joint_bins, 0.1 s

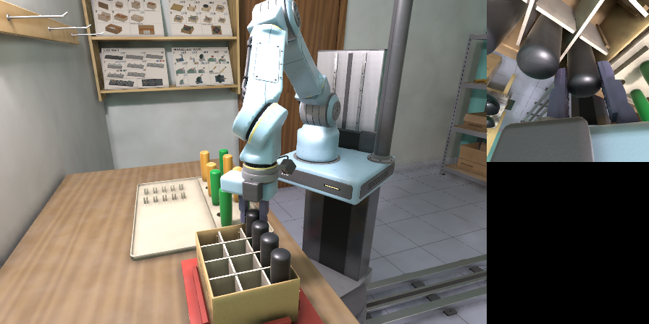R joints -7 47 22 88 -35 58 5, 601 198 123, -1 1 -100, 26 -97 -1, 30. Torso joints 514. Camera 996 536 427, -68 -66 -33, -69 72 -2

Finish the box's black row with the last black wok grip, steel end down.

128 128 128 128 128 128 128 142 128
